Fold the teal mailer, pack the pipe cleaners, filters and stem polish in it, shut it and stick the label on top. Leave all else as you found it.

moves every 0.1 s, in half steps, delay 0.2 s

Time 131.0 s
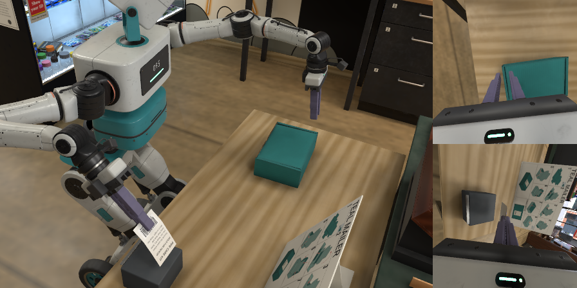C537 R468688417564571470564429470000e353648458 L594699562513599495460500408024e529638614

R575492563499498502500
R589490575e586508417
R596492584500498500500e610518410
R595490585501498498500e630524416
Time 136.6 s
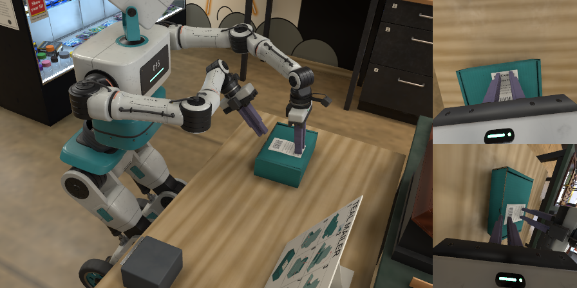C537 R547711547562574473567432470012e492656491 L579716533513599494460500408024e528645598

R511544497 L496506503
R508522498 L485508508503502504500
L470508513504502509500
L458508518505500512500
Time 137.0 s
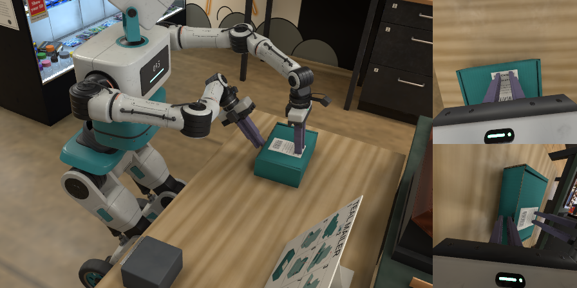C537 R547723547562574473568433470012e492661492 L578716533513599495460500408024e528645599

L449508523507500513500
L444508524506500515500e505492525
L444508524506500515500e504492522
L448508524508500515500e501498519
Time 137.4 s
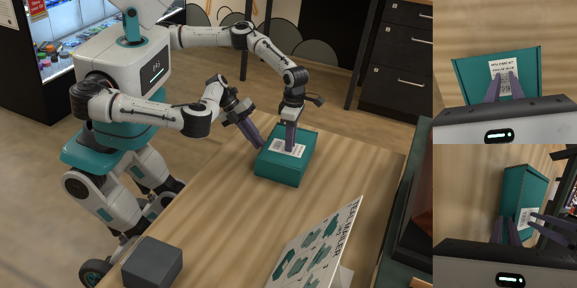C537 R547723547562574473568433470012e491662492 L569716537506600498460500408024e528644603

L456506522507500513500e501498514
L469506515503500511500
R500500500 L485504508502500508500
R489496503 L492488502
